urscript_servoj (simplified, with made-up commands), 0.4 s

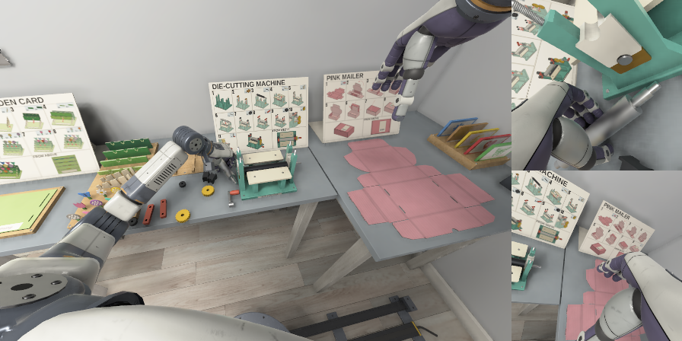R joints 123 42 -80 109 -90 98 -113, 481 -137 405, 0 0 -100, 100 0 0, 96, tips 15 -12 123, 21 106 124, 4 106 125, -13 107 122, -28 104 102. L joints 33 41 -26 99 52 -71 -20, 600 261 21, 14 15 -98, -73 69 0, 39, tips 15 -20 125, 21 -74 126, 4 -73 125, -13 -74 122, -28 -76 109. Torso joints 629. Base. Camera 128 18 541, 67 16 -72, 23 -97 0
right: servoj([2.1500, 0.7291, -1.3916, 1.9074, -1.5728, 1.7141, -1.9672])
right: rq_move(0)
right: set_thumb([0.015, -0.012, 0.123])
right: set_index([0.021, 0.106, 0.124])
right: set_middle([0.004, 0.106, 0.125])
right: set_ring([-0.013, 0.107, 0.122])
right: set_little([-0.028, 0.104, 0.102])
left: servoj([0.5756, 0.7118, -0.4580, 1.7233, 0.9029, -1.2457, -0.3497])
left: rq_move(152)
left: set_thumb([0.015, -0.020, 0.125])
left: set_index([0.021, -0.074, 0.126])
left: set_middle([0.004, -0.073, 0.125])
left: set_ring([-0.013, -0.074, 0.122])
left: set_little([-0.028, -0.076, 0.109])
set_torso([0.629])
set_base([0.000, 0.000, 0.0000])

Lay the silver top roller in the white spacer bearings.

left: servoj([0.5715, 0.7240, -0.4478, 1.6954, 0.9243, -1.2282, -0.3831])
left: set_thumb([0.015, -0.019, 0.125])
set_base([0.000, 0.000, -0.0002])
